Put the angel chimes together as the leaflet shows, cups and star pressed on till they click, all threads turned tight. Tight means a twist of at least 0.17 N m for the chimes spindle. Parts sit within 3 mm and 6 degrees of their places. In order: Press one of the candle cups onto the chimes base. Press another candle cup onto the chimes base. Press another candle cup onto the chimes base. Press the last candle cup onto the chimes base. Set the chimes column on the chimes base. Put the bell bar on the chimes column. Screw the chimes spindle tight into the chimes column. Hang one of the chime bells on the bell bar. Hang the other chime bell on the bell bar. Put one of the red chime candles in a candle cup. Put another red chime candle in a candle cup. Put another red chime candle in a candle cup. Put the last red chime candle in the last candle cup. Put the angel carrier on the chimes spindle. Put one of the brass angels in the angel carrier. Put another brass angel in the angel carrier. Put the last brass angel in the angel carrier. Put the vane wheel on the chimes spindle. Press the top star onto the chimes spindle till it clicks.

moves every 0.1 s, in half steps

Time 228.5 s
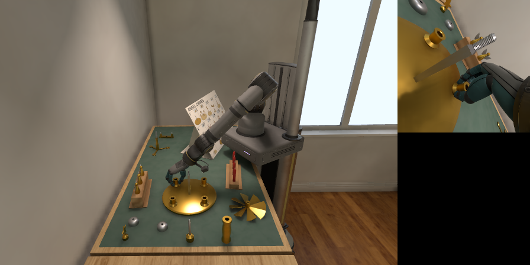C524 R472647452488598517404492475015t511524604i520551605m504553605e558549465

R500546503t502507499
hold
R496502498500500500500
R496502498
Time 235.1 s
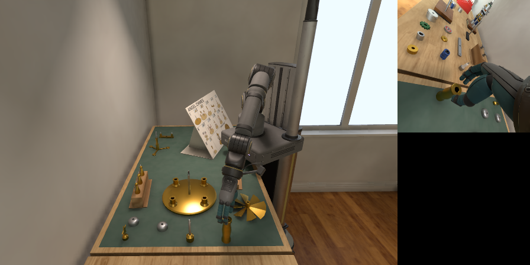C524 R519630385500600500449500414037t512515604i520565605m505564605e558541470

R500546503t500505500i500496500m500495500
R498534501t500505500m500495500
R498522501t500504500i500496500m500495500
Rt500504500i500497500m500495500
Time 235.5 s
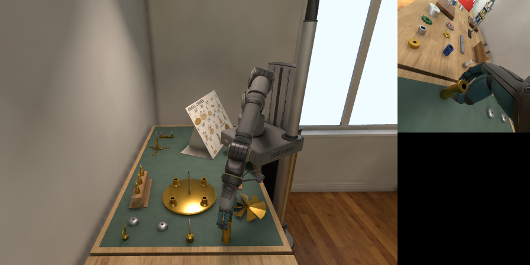C524 R519636385500600500449500414027t513520604i520560605m505558605e557544468

Ri500496500m500495500
Rt500498501m500501500
Rt500498500i500497500
Rt500502499i500501500m500498499
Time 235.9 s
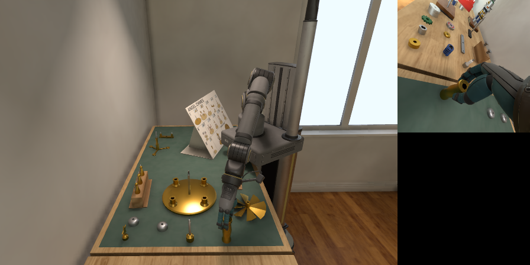C524 R519636385500600500449500414027t512519605i520557605m505558605e557544468

Rt501507499i500499500m500495499
Rt501511498i499497499m500493498
R498488501500498500500
R498470501t501510497i499496499m500494498
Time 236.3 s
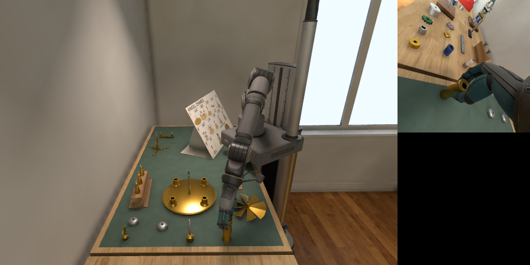C524 R519635385500600500450500414023t513521604i520557605m505556605e557544468

R492448512500496500500t500511497
R483428530500492500500i500495499m500493498
R468420555500490500500t500512497
R452422581500488500500t501513497i499494499m500492497
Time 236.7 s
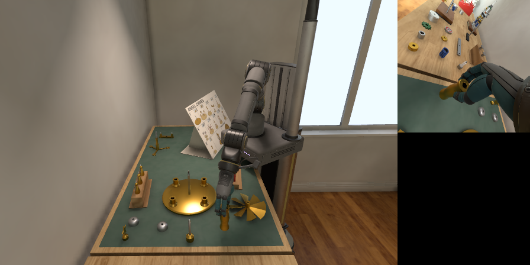C524 R516625390500600500453500412022t513522604i520557605m506556605e554537474

R441428598500488500500t501515496i499493499
R435432607500486500500m499491497
R432434610500486500500
R434436611500486500500
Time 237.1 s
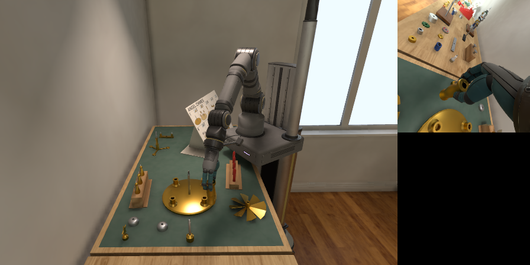C524 R506614407500600500460500408021t513522604i520557605m505555605e546526489

R434436611500486500500
R434436611502486499500
R435438607502486499500
R439442602502488499500
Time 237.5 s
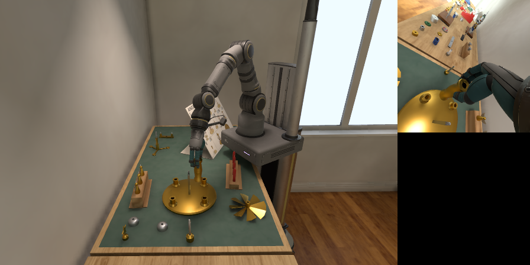C524 R495603425500600500467500406021t513522604i520557605m505555605e543521504

R445454591500488500500
R453472578500490500500
R464494558500492500500
R477516535502494499500
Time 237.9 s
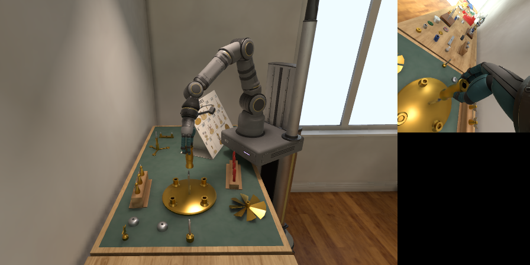C524 R488599437500600500472500404021t513522604i520557605m505555605e544519511

R488524517
hold
hold
hold
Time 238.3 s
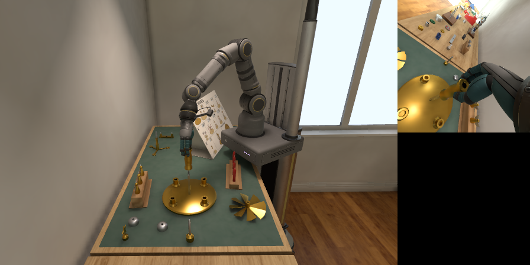C524 R487602438500600500474500404021t513522604i520557605m505555605e542519511

hold
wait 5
R497504503496500498500
R497510503492500496500
R497516503
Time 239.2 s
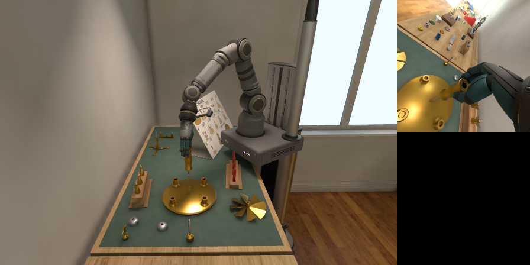C524 R487603438501600498474498404021t513522604i520557605m505555605e542519512

R498516501
R498514501
R500512500
hold
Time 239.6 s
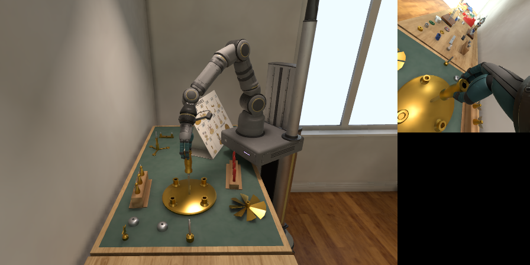C524 R487606438502600497474497404021t513522604i520557605m505555605e540520512

hold
hold
hold
R498518501
R498538501e481508490
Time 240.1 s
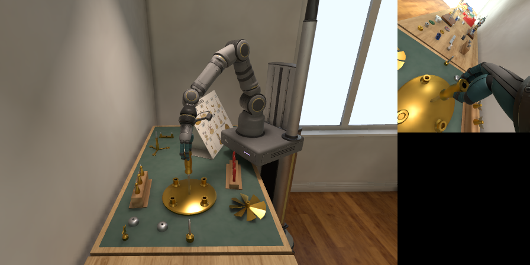C524 R487607438502600497473497404021t513522604i520557605m505555605e539520512

R498564501e466516487
R498578501
R500584500t500515496i499493498m500493497
R500584500
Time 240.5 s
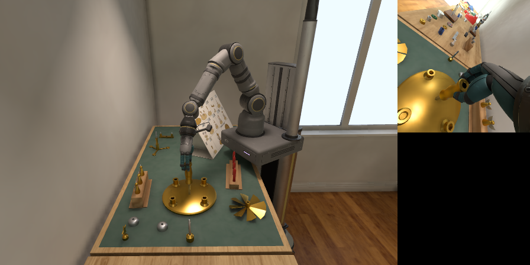C524 R487620438502600497474497404021t512522604i520557605m505555605e533523510

R500576503
R498566501t500511498i499495499m500494498
R498550501t500504499i500498499m500498499
R500534500t501500500i500501500m500501500
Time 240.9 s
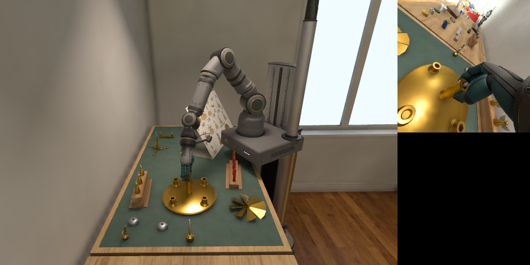C524 R487631438502600497474497404023t511521604i520557605m505556605e524529510

R500518500t501499500i500502500m500501500
Rt500499500i500502500m500502500
Rt500498500i500502500m500502500
Rt500494500i500505500m500507500
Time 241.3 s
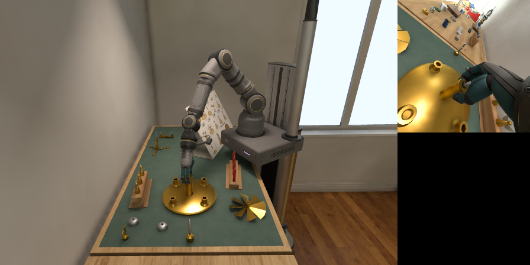C524 R487632438502600497474497404027t512519604i520560605m505558605e522530511

Ri500505500m500507500
Rt501496500i500504500
R498490501
R498472501
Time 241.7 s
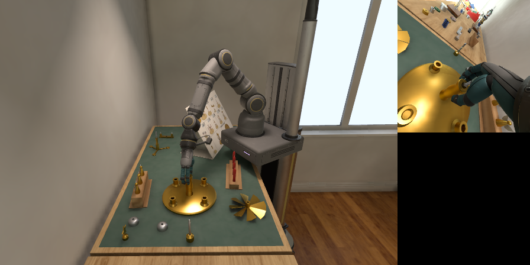C524 R487632438502600497473497404037t513514604i520564605m505564605e522530511

R500446503500506500500t500502500m501499500
R501420504500516500500t500507499i500497500m501497499
R496402511500530500500t500503500i500498500m500498500
R494394521500540500500t500502500
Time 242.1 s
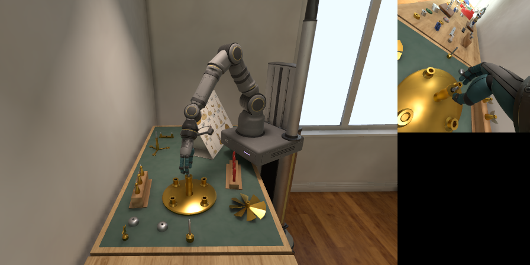C524 R487619439501600497464497407031t513518604i520562605m505562605e532524510

R489396537500546500500t501507499i499496499m500496499
R485402554500550500500t500501500i500499500m500499500
R479418572500550500500t500506499i500497500m500497499
R474436586502550499500t499497501i500500501m500500501
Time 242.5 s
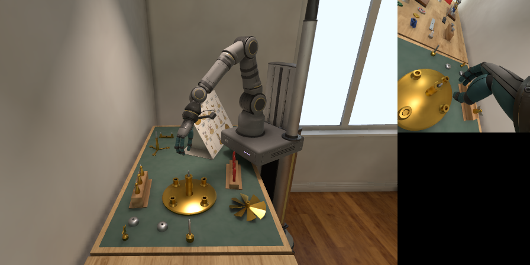C524 R484604448500600496440497420025t513523604i520560605m505560605e548517513

R471456597502550499500
R468472606502550499500
R466484610502550499500t500498500
R468494612502550499500
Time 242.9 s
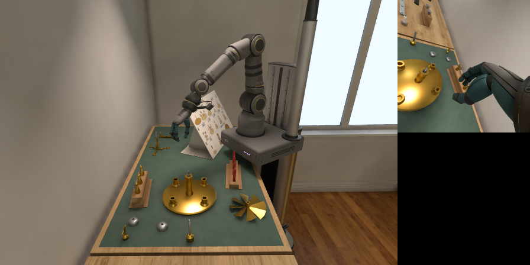C524 R479599465500600497420498440029t512519605i520560606m505560606e557515519

R466498610502550499500
R466500610500550500500
R466500610500550500500
R466500610503550500500
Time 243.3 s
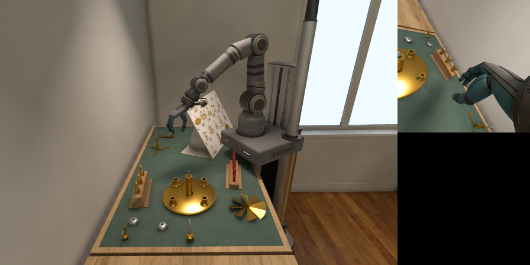C524 R474599483499600497406498465029t512518604i520560606m505560606e561514522

R466500610503550500500
R466500610503550500500
R468502612502550499500
R468500612502550499500
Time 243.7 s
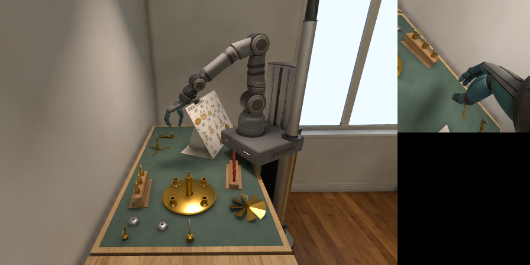C524 R469599501499600498400499492029t512518604i520560606m505560606e562514522

R468500612502550499500
R465500612500550500500
R465500612500550500500
R466500610500550500500
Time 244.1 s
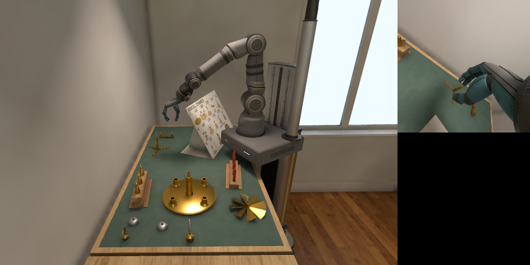C524 R463599519499600498402499520029t512518604i520560606m505560606e559514522

R466500610502550499500
R466498610502550499500
R466498610502550499500
R466498610503550500500
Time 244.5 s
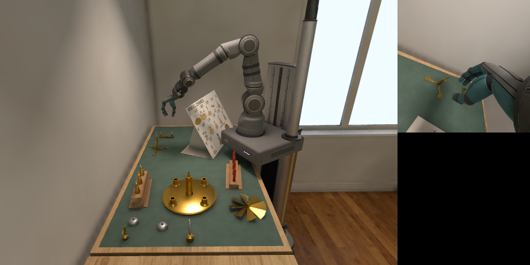C524 R458599537499600499412500547029t512518604i520560606m505560606e553515523

R468500612503550500500
R468500612503550500500
R469504611500550500500
R468510609500550500500
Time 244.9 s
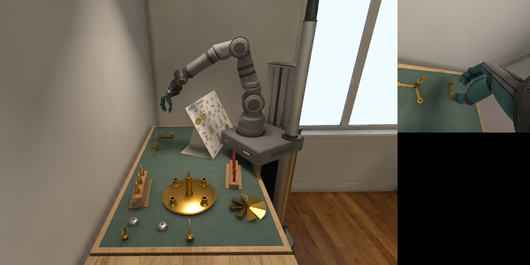C524 R453599555499600500429500570029t512518604i520560606m505560606e544517525

R468520606500550500500
R468532603502550499500
R472548595502550499500
R474566586502550499500
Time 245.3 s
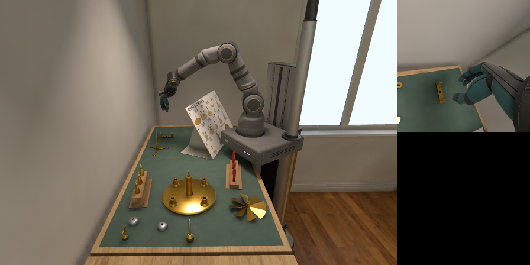C524 R448605572500600500451500587029t512518604i520560606m505560606e532523528

R477582570501550502500
R482596554501548502500
R488604536500548500500
R492610522500548500500
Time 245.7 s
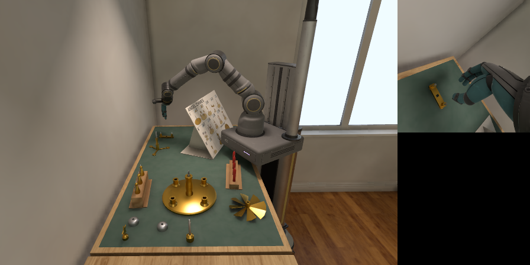C524 R445620581500600499477501597029t512518604i520560606m505560606e518533529

R496606511500546500500
R498600504500542500500
R501584502502536499500
R500566500502530499500
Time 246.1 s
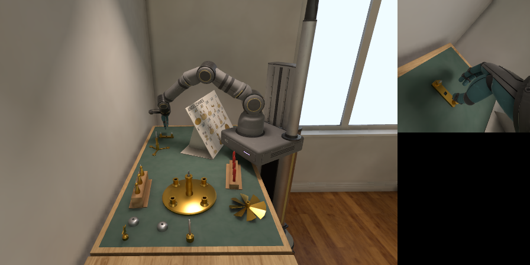C524 R445636582500600499501501600029t512518604i520560606m505560606e508545529

R500546497500520500500
hold
hold
R500502500500502500500
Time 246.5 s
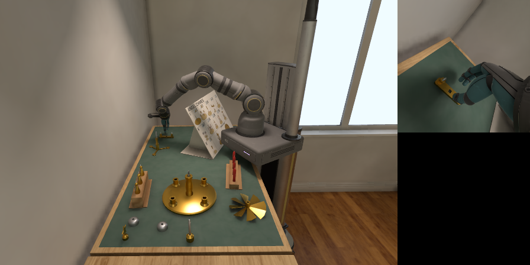C524 R445641582500600499508501600029t512518604i520560606m505560606e505550529

hold
hold
R500498500
hold
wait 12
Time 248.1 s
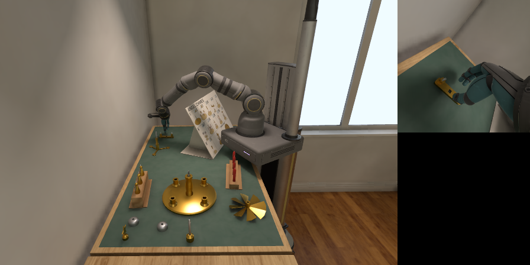C524 R445641582500600499508501600029t512518604i520560606m505560606e505550529

R499518498
R499534498
R499550498
R500552500t500503500i500496500m500496500
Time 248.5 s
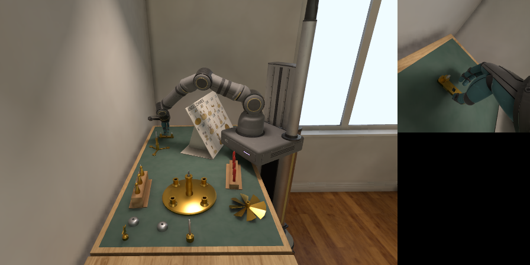C524 R445646582500600499508500600029t512518604i520560606m505560606e504553529

R500546500t500505500i500494500m500494500
R500534500t500505500i500494500m500494500
R500520500t500505500i500493500m500494500
Rt500504500i500498499m500499499
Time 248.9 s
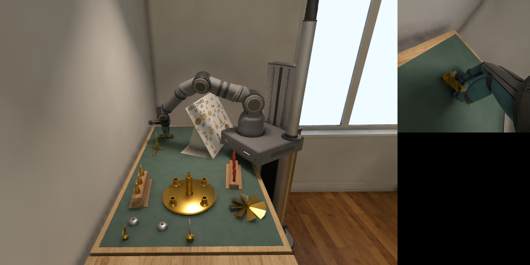C524 R445651582500600500508500600018t513523605i520553606m505553606e502557529

Rt500502499i500498499m500498499
Rt501508497i499495498m500496498
Rt502513496i499492498m500493498
Rt502515495i499491497m500492497
hold
